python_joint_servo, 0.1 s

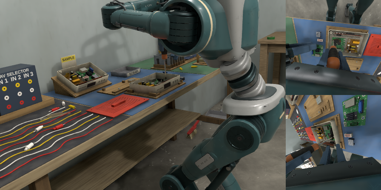R joints 92 79 -97 126 -60 57 -144, 344 -184 117, -1 67 -74, 0 -74 -67, 19. L joints 97 -1 -82 94 -81 97 -91, 342 -96 173, -1 0 -100, 13 99 0, 29. Torso joints 292. Base. Camera -393 971 376, 61 -73 -31, -78 -62 -8
right.servo_j([1.598, 1.377, -1.701, 2.205, -1.052, 0.987, -2.510])
right.gripper.move(0.019)
left.servo_j([1.701, -0.022, -1.439, 1.638, -1.421, 1.688, -1.590])
left.gripper.move(0.029)
torso.move(0.292)
base.move(0.000, 0.000, 0.000)

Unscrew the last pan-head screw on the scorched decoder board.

right.servo_j([1.599, 1.378, -1.700, 2.204, -1.050, 0.988, -2.511])
left.servo_j([1.714, -0.021, -1.460, 1.633, -1.404, 1.658, -1.082])
left.gripper.move(0.000)
